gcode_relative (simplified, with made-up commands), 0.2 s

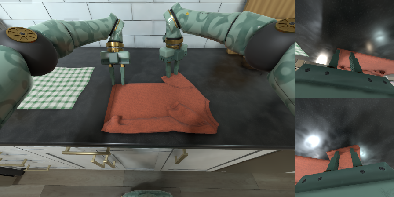R 621 -115 181, -15 -9 -98, 50 -87 1, 33. L 558 128 182, -57 -2 -82, 3 -100 0, 30. Base. Head 0 50. Camera 192 0 508, 64 0 -77, 0 -100 0

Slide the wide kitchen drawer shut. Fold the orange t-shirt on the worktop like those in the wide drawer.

T1 G91 G1 X0.2 Y0.1 Z-2.7 A0.0 B0.0 C0.0 S30.3
T2 G91 G1 X0.1 Y0.2 Z-2.8
